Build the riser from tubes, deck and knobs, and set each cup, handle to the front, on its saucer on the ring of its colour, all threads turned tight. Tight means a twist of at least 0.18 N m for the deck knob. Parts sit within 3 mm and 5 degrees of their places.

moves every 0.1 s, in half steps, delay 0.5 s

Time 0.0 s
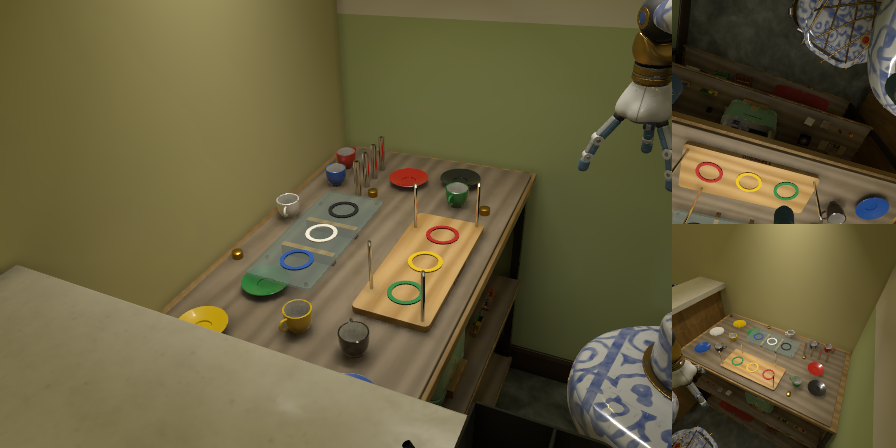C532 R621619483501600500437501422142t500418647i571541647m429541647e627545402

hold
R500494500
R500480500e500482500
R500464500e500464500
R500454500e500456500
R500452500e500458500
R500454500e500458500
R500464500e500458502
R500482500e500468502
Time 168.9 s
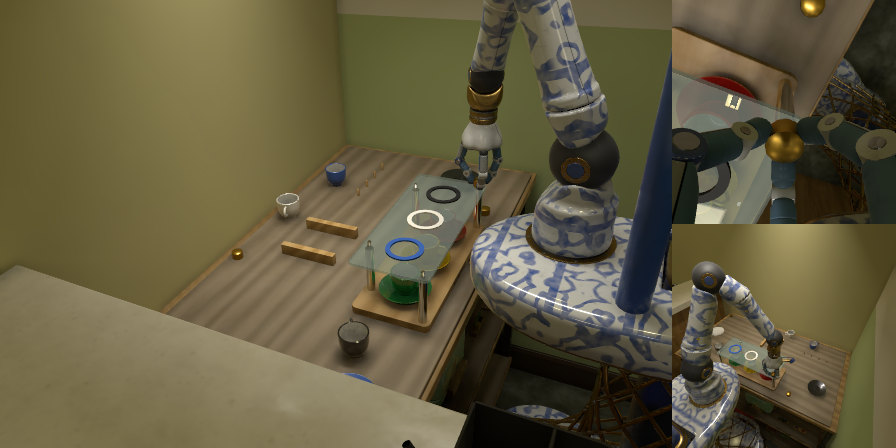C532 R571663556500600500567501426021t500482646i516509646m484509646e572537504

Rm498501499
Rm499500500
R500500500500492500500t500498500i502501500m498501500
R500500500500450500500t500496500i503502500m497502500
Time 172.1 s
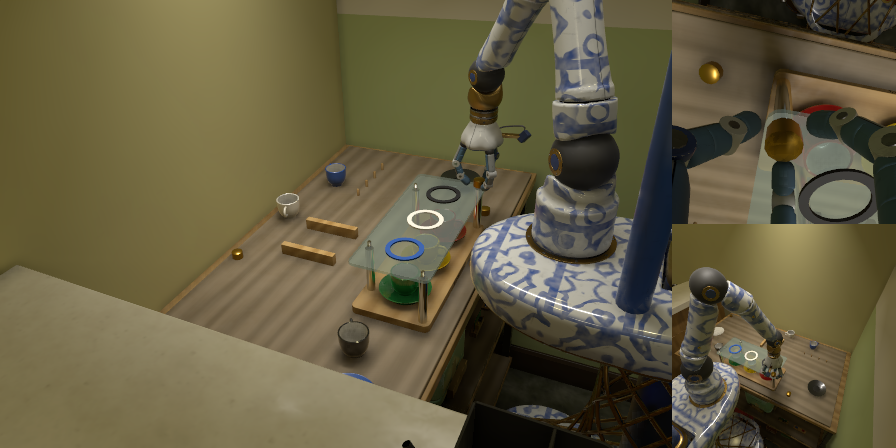C532 R572663556500600500445500417037t500474647i523513646m476513647e591535511

Rt500505498i495497498m505497498
R500500500500510500500t500511495i487493493m513493493
R500500500500550500500t500516492i482490489m518489489
R500498500500594500500
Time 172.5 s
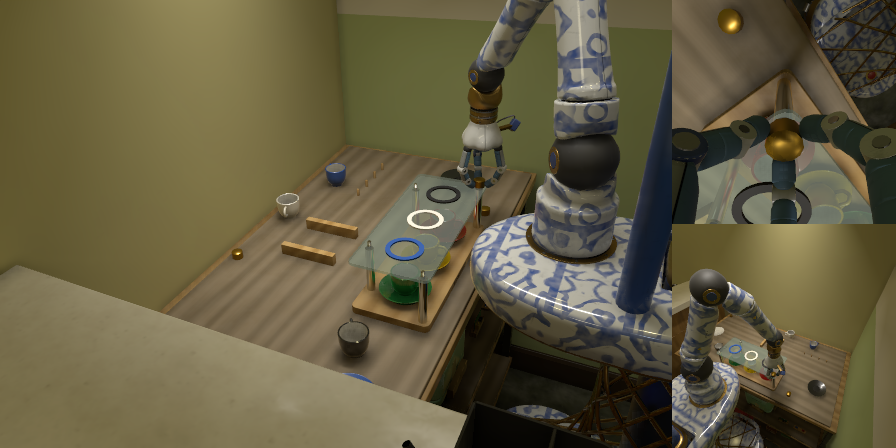C532 R571663556500600500495500400024t500480646i518510646m483510646e593536511

R500498500500614500500i484491491
R500498500500618500500
R500498498500618500500m516489491
R500498498500618498500
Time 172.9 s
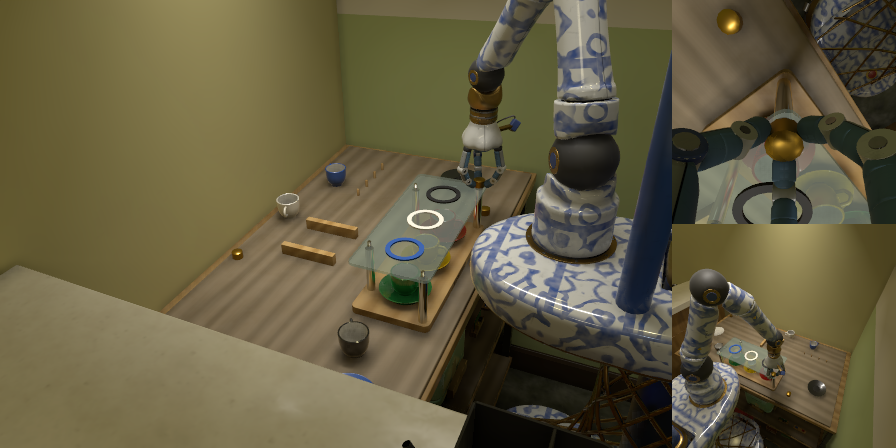C532 R571663556500600500479500402021t500482646i516509646m485510646e593536511

R500498498498618500500
R500498500500618500500
R500498500500620500500
R500498498500620500500
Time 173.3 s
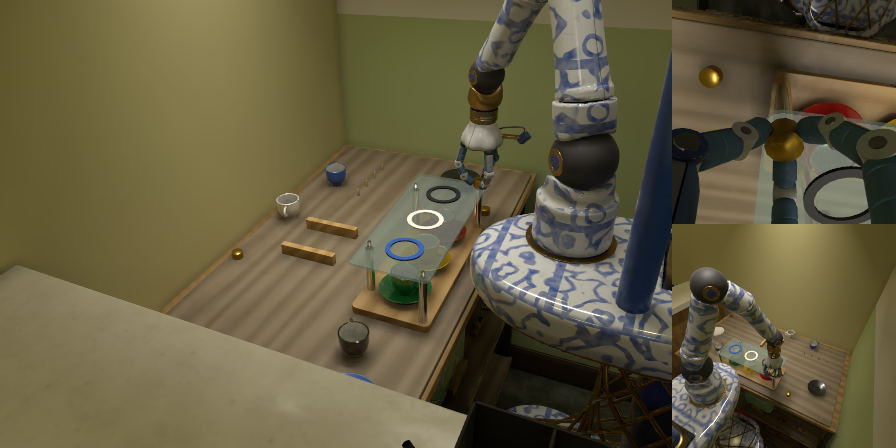C532 R571663556500600501412500453020t500482646i516509645m485509645e590535510

R500498498498618500500
R500498500498618500500
R500498500500618500500e494500496
R500498498500618500500
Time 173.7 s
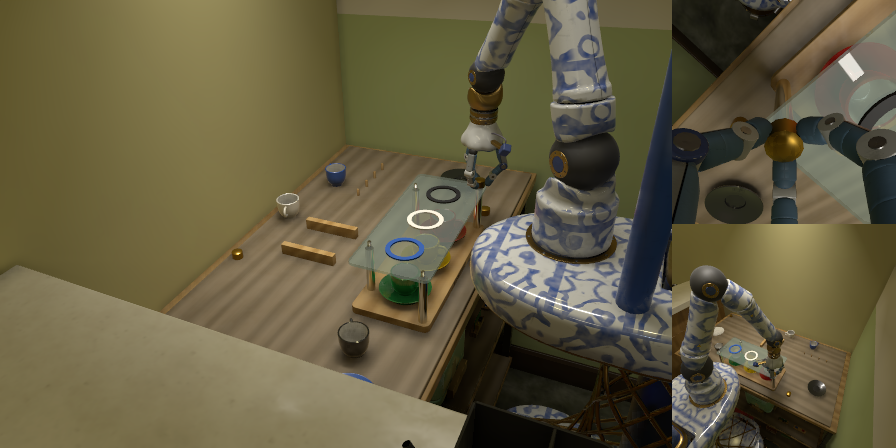C532 R572663556500600501408500540020t500482646i516509645m485509646e586535509

R500498500500618500500
R498498500500618500500
R500498500500618500500t500513494m515488491
R500498500500618500500
